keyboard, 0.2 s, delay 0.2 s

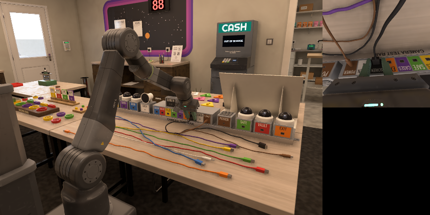R 147 394 1099, 27 87 41, -84 0 55, 30. Base. Camera 453, -1 29 96, 100 3 0

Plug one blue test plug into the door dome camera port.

> a27 r26 s1 q2 x7
